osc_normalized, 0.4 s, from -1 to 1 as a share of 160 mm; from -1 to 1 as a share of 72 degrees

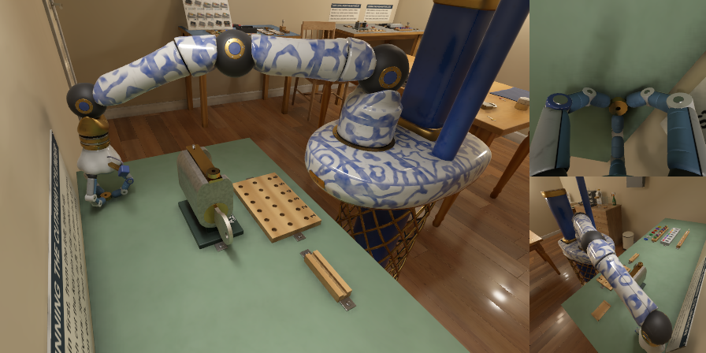R 682 -216 4, 7 4 -100, 100 -2 7, 27, tips 0 -21 133, 19 11 133, -19 11 133. Base. Camera 650 477 514, -43 -69 -58, -87 49 7

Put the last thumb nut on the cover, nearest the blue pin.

[0.000, 0.000, 0.000, 0.000, 0.000, 0.000, 0.73, 0.000, 0.012, 0.001, -0.023, -0.012, -0.004, 0.021, -0.015, -0.003, 0.000, 0.000, 0.000]
